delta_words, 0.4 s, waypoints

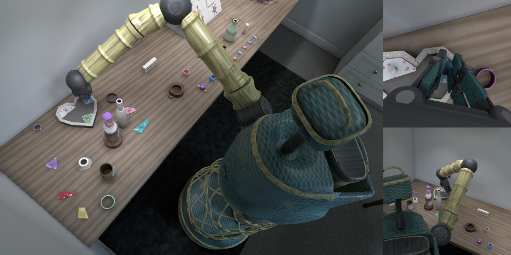R -345 1075 716, -13 93 36, 93 -1 36, 13. Base. Camera 1154, 15 87 47, 99 -17 0

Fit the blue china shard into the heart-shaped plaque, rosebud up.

R down 2 near 1 tipnear 1 ccw 1 close 5 B500500500
